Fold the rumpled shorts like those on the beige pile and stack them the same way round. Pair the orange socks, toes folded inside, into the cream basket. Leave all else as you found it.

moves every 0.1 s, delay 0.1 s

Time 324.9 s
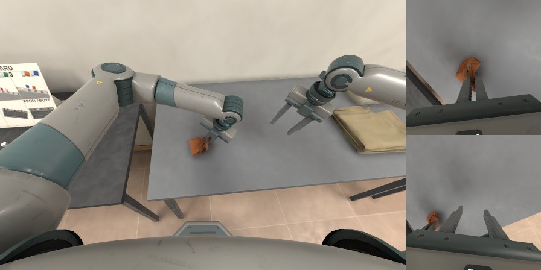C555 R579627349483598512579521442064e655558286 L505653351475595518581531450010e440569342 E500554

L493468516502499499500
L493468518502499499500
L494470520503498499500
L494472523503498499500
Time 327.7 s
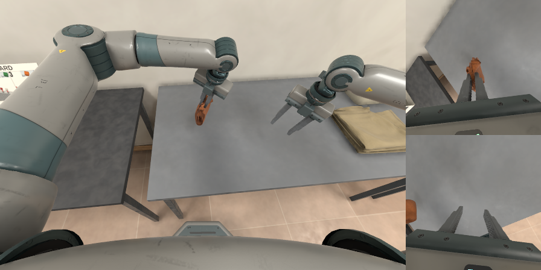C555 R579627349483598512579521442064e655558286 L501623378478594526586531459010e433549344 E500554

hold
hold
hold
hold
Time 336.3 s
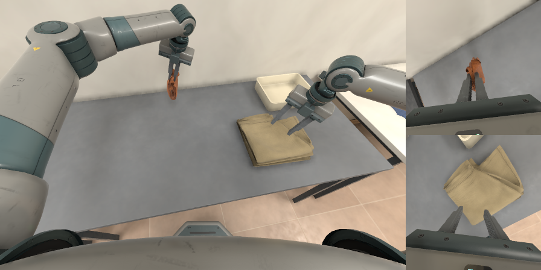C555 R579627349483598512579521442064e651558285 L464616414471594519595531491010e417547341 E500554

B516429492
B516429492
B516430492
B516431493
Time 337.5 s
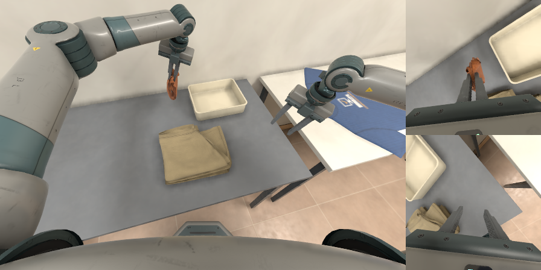C555 R579627349483598512579521442064e651558285 L464616414471594519595531491010e418547341 E500554

B511452494
B510455495
B510458496
B509462496
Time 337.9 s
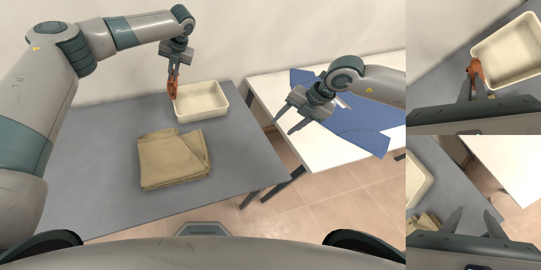C555 R579627349483598512579521442064e652558285 L464616414471594519595531491010e418547341 E500554

B508466496
B507470496
B506474497
B505478498
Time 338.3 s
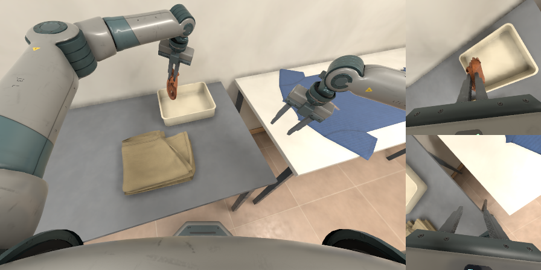C555 R578627349483598512579521442064e653558285 L464616414471594519595531491010e419547341 E500554

B504482498
B503487498
B502491499
hold
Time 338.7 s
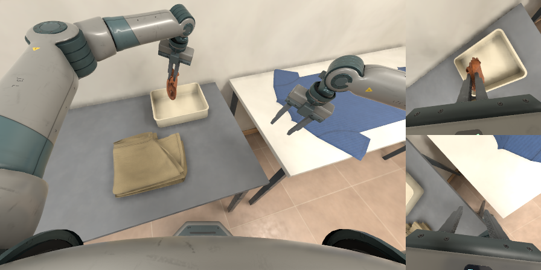C555 R578627349483598512579521443064e654558285 L464616414471594519595531491010e420547342 E500554

hold
hold
hold
hold
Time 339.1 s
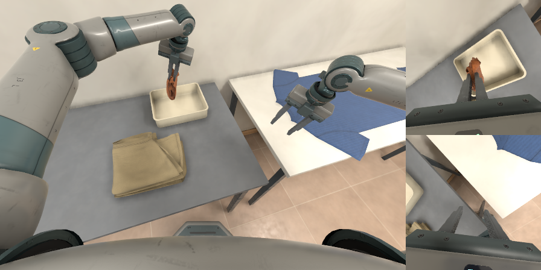C555 R579627349483598512579521443064e655558286 L464616414471594519595531491010e422547342 E500554

hold
hold
hold
hold
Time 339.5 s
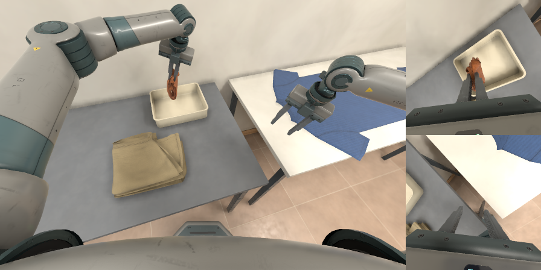C555 R579627349483598512579521442064e655558285 L464616414471594519595531491010e421547342 E500554

hold
L492509500
L485519501
L478528501
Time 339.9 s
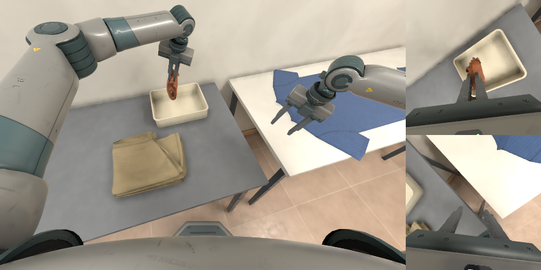C555 R579627349483598512579521442064e655558285 L464616414471594520595531491010e421547342 E500554

L477529502
L476530502
L478529502501500500500
L480528501
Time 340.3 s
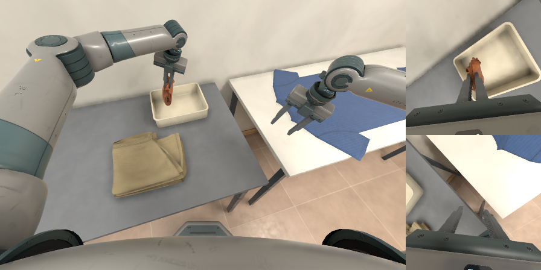C555 R579627349483598512579521442064e655558285 L456628415471594519595531491010e417553341 E500554

L483526501
L488523500e499512499
L493521500
L499517499500500500500
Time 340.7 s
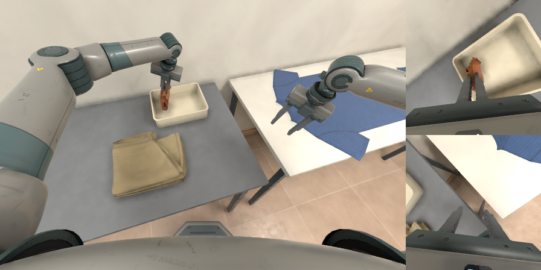C555 R579627349483598512579521442064e655558285 L451636416471594520595531492010e413559340 E500554

L504516498
L506514498499499500500
L508514498
L510513498
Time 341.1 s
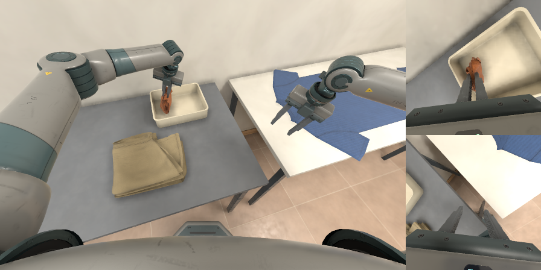C555 R579627349483598512579521442064e655558285 L452643416471594519595531492010e415562340 E500554

L511513498
L513512498499500501500
L514512497
L515512497
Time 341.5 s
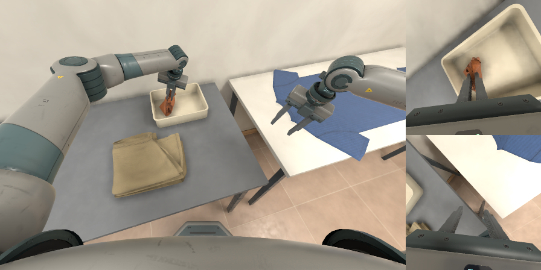C555 R579627349483598512579521442064e655558285 L456648415470594518595531492010e420565341 E500554

L515512497500500501500
L514512498499499501500
L514512498
L513512498498499501500
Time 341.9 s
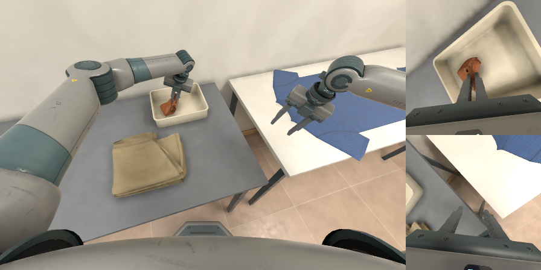C555 R579627349483598512579521442064e655558285 L462653415469594516594532492010e426568341 E500554

L513512498
L512512497499499502500
L512512497499500502500
L511512497498499501500
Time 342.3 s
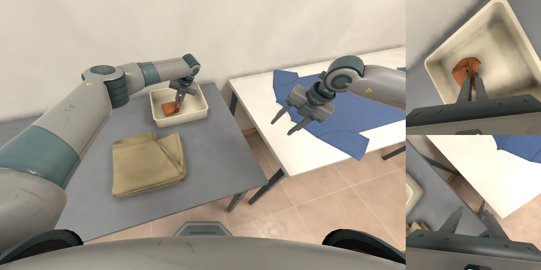C555 R579627349483598512579521442064e655558285 L466657415468594514594534492010e434571341 E500554

L510512498498499501500
L509512498498499500500
L508512498498499500500
L505508498
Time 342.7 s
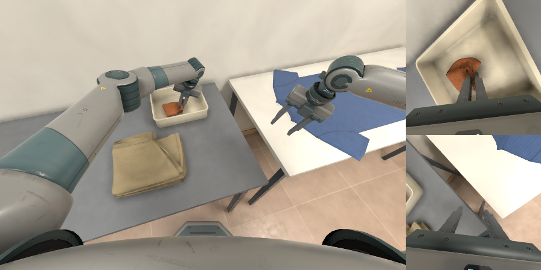C555 R579627349483598512579521442064e655558285 L470662414467594511594534492010e442575341 E500554

hold
hold
hold
L501499498499500497510
L503498498499500494519
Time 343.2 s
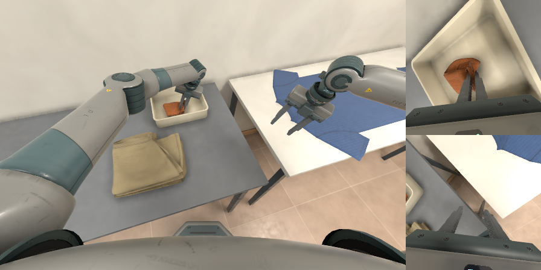C555 R579627349483598512579521442064e655558285 L471664414467594510594534492010e445576340 E500554

L505497498499500492500
L505496498499501492500e492496501
L506495498499500492500
L508495498499500492500
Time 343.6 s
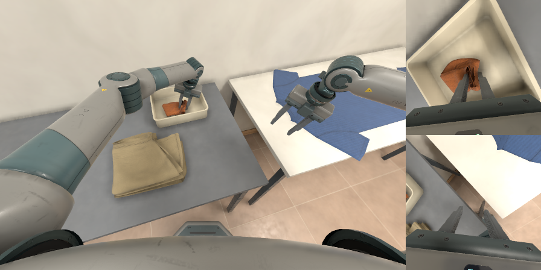C555 R579627349483598512579521442064e655558285 L473663414474596509596527492029e442576341 E500554

L510495498499500492500
L510495498500500493500
L511496497500500494500
L513498497500500495500
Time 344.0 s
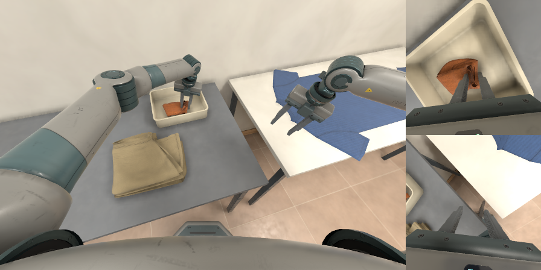C555 R579627349483598512579521442064e655558285 L476662414483598508598518491029e439575341 E500554

L515499497499500495500
L516499497499500496500
L515499497500500496500
L514497497500500496500
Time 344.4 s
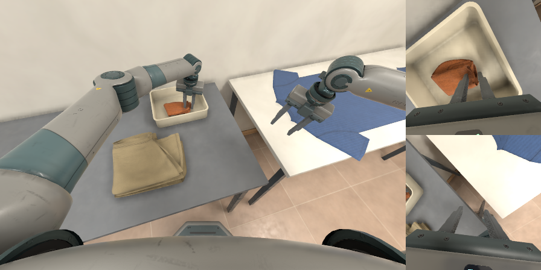C555 R579627349483598512579521442064e655558285 L481662413488599507599512491029e440575341 E500554

L509490498501500497500
L504482498501500498503
L500476498502500499500
L499474499
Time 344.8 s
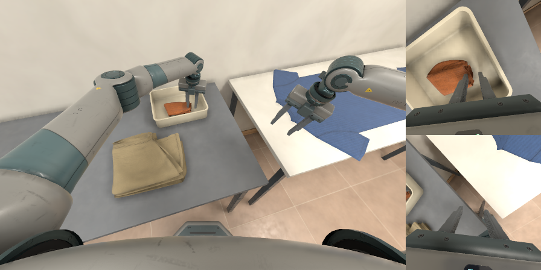C555 R579627349483598512579521442064e655558285 L485659413492599508599509491032e439574341 E500554

L499474499502501500500
L499473498502500500506e493484503
L495465497503500501500e487479503
L492457495503500501507e483474503
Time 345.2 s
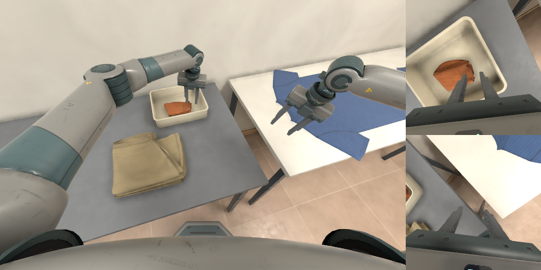C555 R579627349483598512579521443064e655558285 L485650413492599510599509491038e435570342 E500554

L489451493504501502500
L487449492504501502506
L488449493504501503500
L489451493503500502500
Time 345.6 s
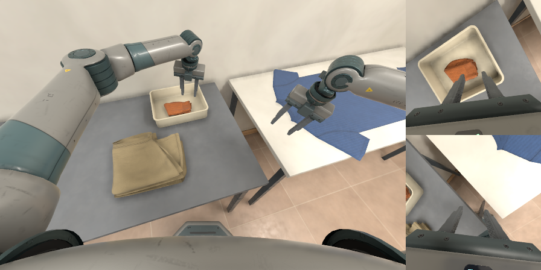C555 R579627349483598512579521442064e655558285 L482635411490598515599511491051e427560342 E500554

L492466495502500502500
hold
hold
hold
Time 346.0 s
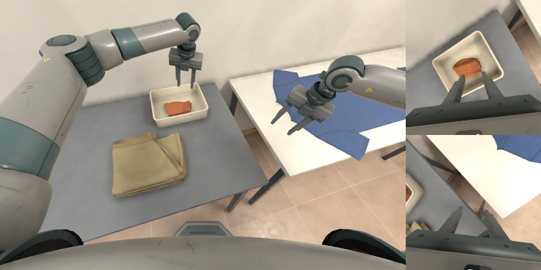C555 R579627349483598512579521443064e655558285 L480622410488598519599514491051e422553342 E500554

L499499499
hold
L497495490500500499513
L493488476e481493497
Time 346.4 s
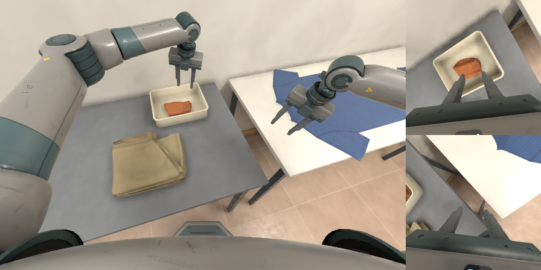C555 R579627349483598512579521442064e655558285 L479622410488598518599514491051e423553342 E500554

L489482464499500498515e470489495
L487479456
L487478454498500498513
L488479453498500498500
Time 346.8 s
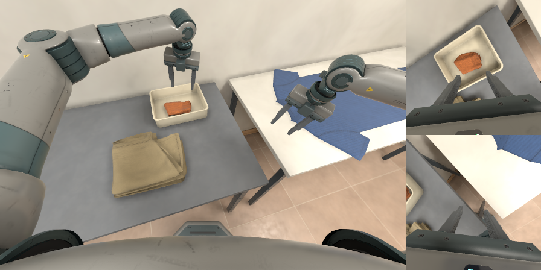C555 R579626349483598512579521442064e655558285 L477617400489598518599513491077e413550340 E500554

L488479454498499498512
L488479454498499498500
L487478454498499498513
L486478454498500498500e473488488
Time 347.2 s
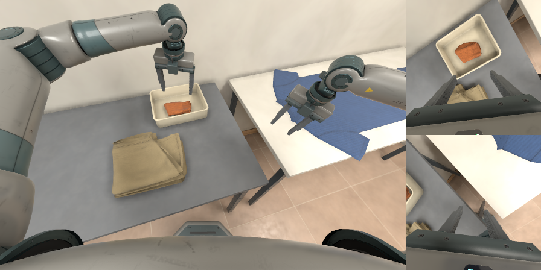C555 R579627349483598512579521443064e655558285 L473610385491598517599510491102e402547337 E500554

L487478454498500498513
L487478454498500498500
L490482462
L493489476
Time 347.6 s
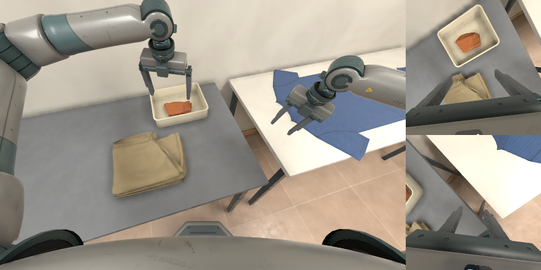C555 R579627349483598512579521443064e655558285 L469603370494599516599508491128e392543332 E500554

hold
hold
hold
hold
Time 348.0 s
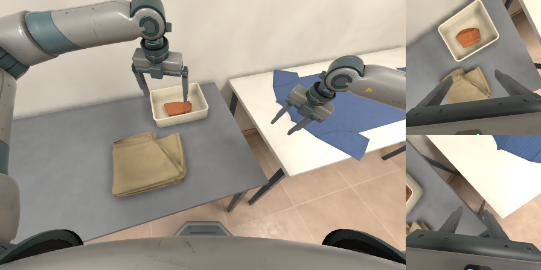C555 R579627349483598512579521442064e655558286 L467601364494599515599507491128e390542331 E500554

hold
hold
hold
hold
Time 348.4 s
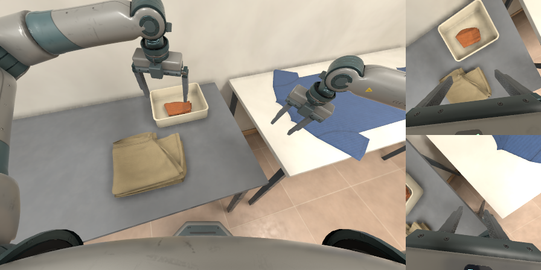C555 R579627349483598512579521442064e655558286 L467601364494599515599507491128e390542331 E500554

hold
hold
hold
hold
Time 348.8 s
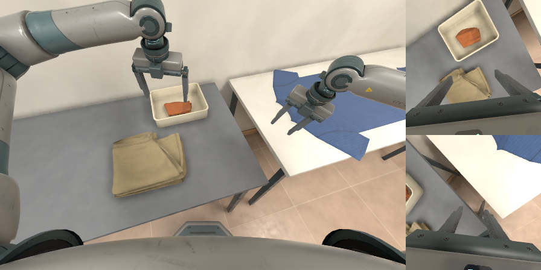C555 R579627349483598512579521442064e655558285 L467601364494599514599507491128e390542331 E500554

done
